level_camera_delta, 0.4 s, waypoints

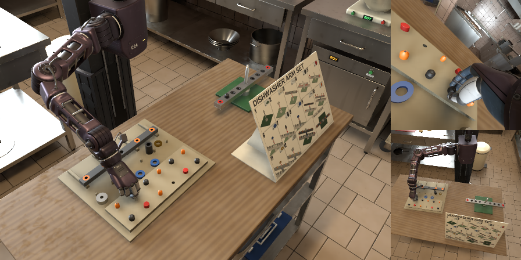R -188 879 660, 3 100 -2, 73 -3 -69, 11, tips 13 27 104, 20 50 105, 5 50 105, -8 33 54, -18 33 49. Base. Camera 913, 1 68 73, 100 -1 0

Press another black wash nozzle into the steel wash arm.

R501484501500500500489t502520492i498487496m499488495r500500497l501500498 B500500500
